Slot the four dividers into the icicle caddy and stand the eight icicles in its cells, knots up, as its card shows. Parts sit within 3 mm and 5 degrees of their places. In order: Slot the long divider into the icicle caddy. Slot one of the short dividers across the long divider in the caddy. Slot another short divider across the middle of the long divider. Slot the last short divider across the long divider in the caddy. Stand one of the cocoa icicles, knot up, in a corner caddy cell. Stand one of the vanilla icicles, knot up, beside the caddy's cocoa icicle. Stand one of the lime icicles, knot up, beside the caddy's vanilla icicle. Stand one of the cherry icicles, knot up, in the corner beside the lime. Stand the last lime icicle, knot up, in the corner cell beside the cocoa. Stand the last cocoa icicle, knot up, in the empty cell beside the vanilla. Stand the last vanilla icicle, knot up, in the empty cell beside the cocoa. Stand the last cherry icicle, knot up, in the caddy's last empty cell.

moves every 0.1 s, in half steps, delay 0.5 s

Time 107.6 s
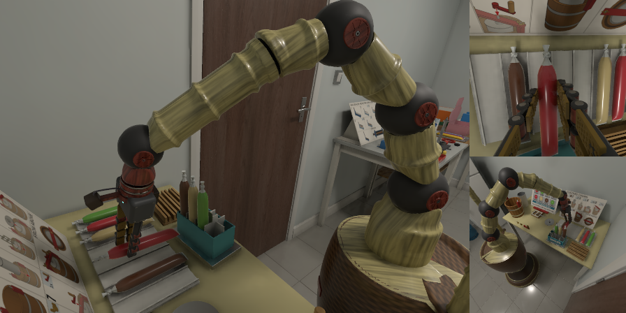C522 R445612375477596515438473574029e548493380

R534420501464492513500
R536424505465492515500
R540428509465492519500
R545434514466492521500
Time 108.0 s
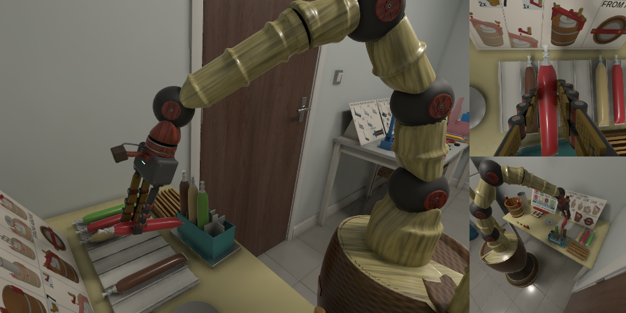C522 R450596374467594490436486576029e563481388

R547440519468494522500
R549444523471494523500
R552448526472494525500
R555448527470492526500
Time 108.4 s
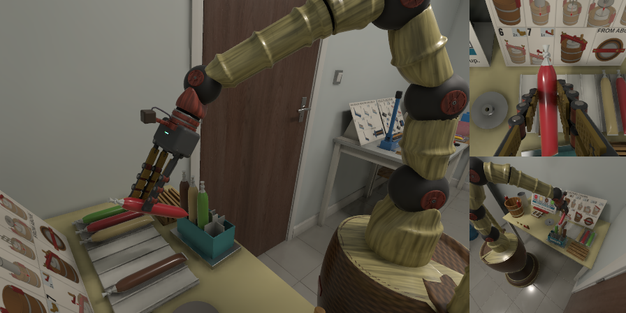C522 R457581374459585466433497574029e577475395

R556450528470494526500
R554452529472494525500
R554458529473494526500
R555468531473492526500
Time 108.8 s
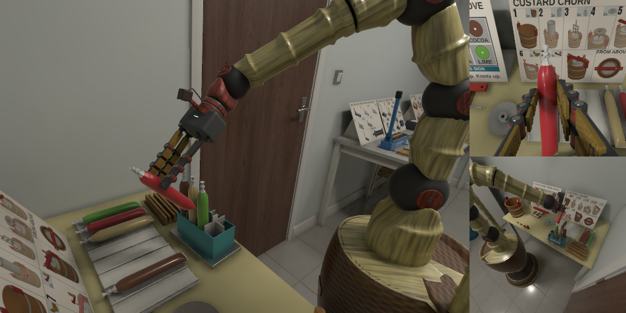C522 R466569378448568448430502572029e591472398

R559490538470492526500
R560510546470490526500
R561536553473490526500
R557554553475492526500
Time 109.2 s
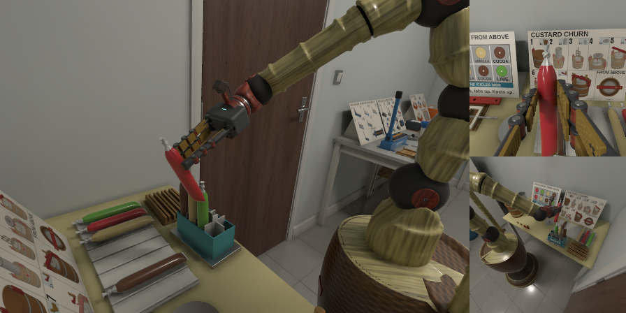C522 R477560383440546434427502568029e601471400

R543572539480494519500
R529580524487494511500
R515572508
R507554501
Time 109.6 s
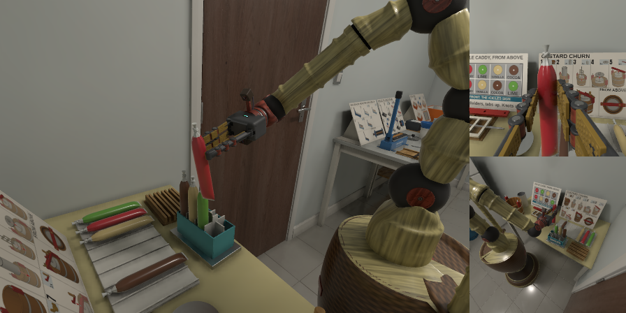C522 R488559391437520425423501564029e601474404

R503526496500500500500
R503508496
hold
hold
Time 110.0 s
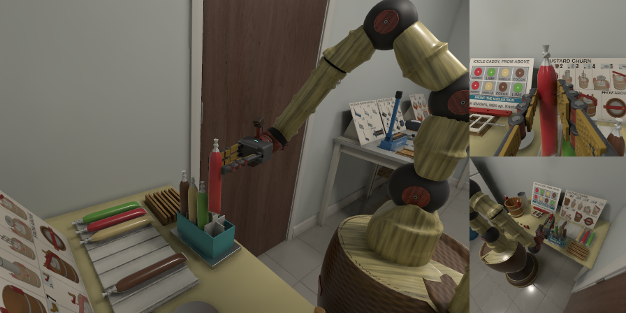C522 R496573399439503421421499561029e588483417

hold
hold
hold
hold
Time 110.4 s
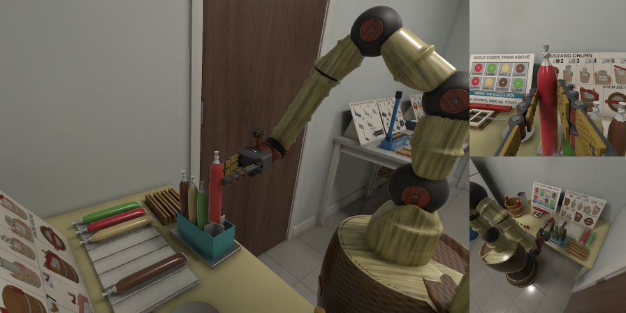C522 R496579399439503421421499561029e583488421

R504496498
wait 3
R500504500
R500512500498502501500
R502520499
R503522501500502500500
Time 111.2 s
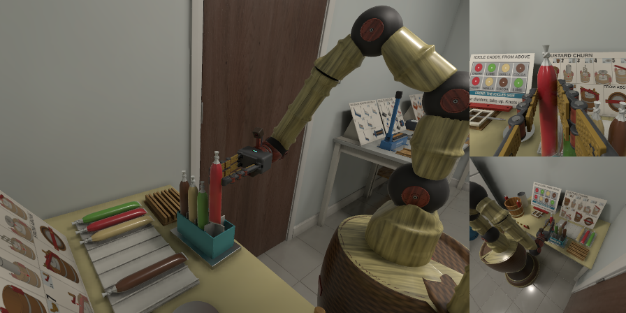C522 R496579398439503421421499561029e583487421

R502522499500506500500
R504518498500514500500
R506514495500526500500
R506508495502536499500
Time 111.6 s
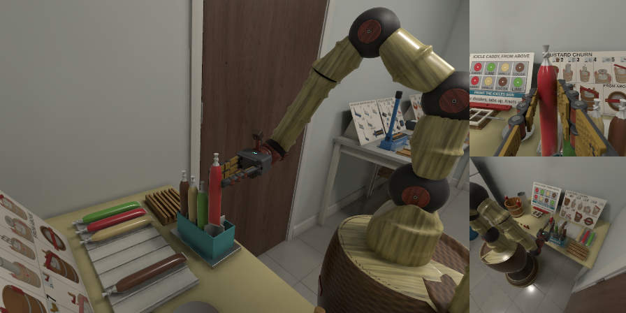C522 R496581398438503421421499562029e582488421

R507508492501540502500
R506512495501540502500
R505520496500536500500
R503526496500528500500
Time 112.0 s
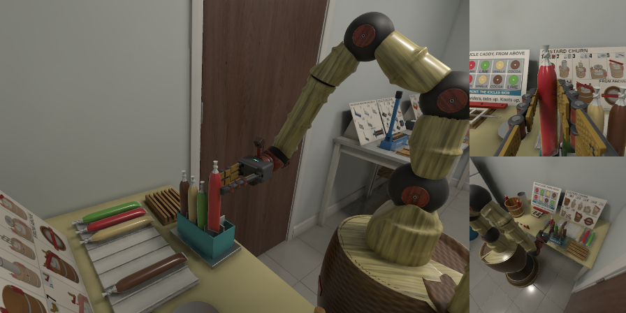C522 R496585398433503426426500567029e581490422

R504536498500516500500
R503542501
R501540502
R503536501
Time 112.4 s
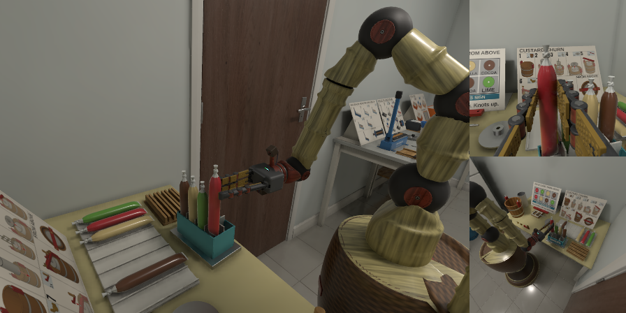C522 R497588397416503447447499584029e586489416

R504526500
R504516500
R503510501
R500506500
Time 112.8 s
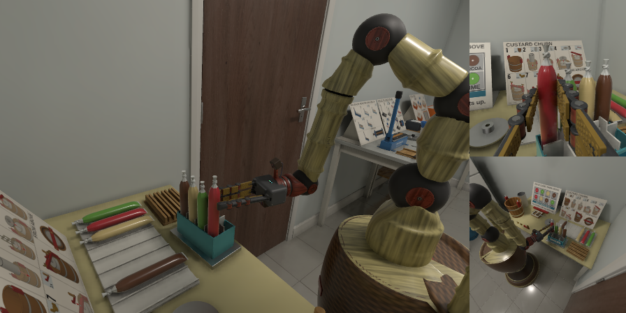C522 R497596397411503455455499589029e583492415

R500502500
hold
hold
R503500501500502500510
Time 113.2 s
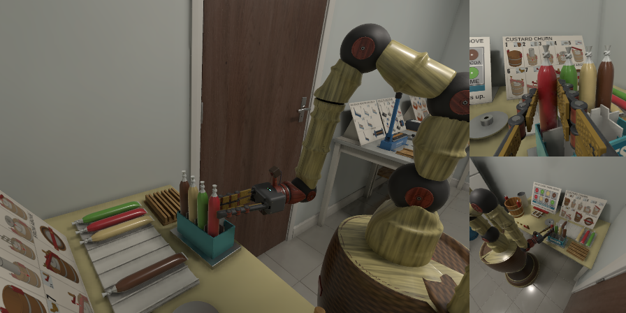C522 R497602397411503455455499589029e578497418

R503500501500502500505
R502500499500500500500
hold
hold
hold
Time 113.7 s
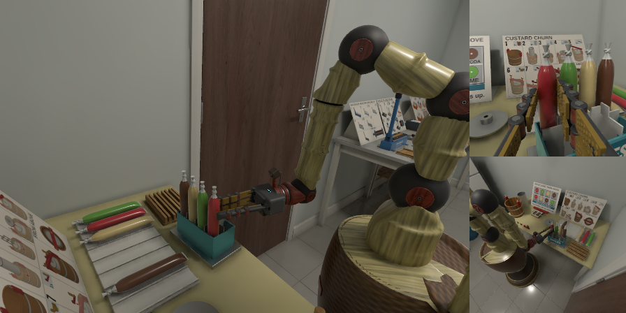C522 R497602397411503455455499589029e577498418

R503496501
hold
hold
R517480507502500499500
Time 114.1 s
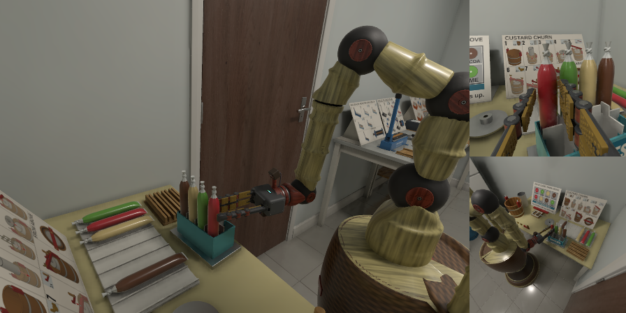C522 R497603397411503455455499589038e576498418

R529458515505498496503
R527424514510494488500e603426457
R512402507514492482500e628412429
R502388504516490479500
R495394504516490479500
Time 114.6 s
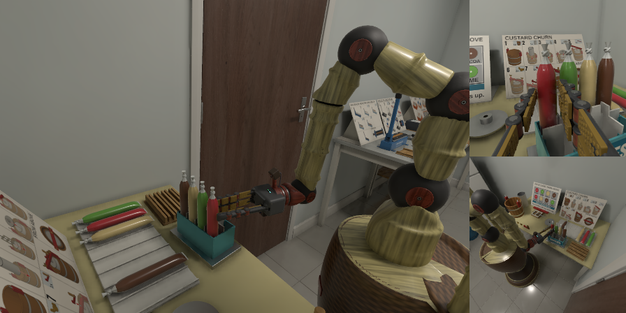C522 R497603397411503455455499589034e577498418

R476416510517490476500
R454436511518490473500
R430464516519492471500
R414486519520492468500
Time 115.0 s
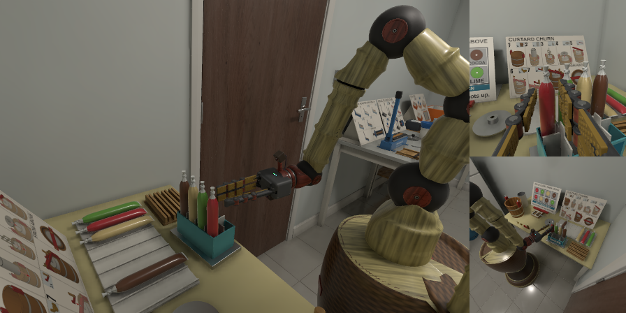C522 R501590399413512453452497588035e595485410

R408498520520492468500
R407498518521494470500
R412498516519494471500
R415498517520496473500
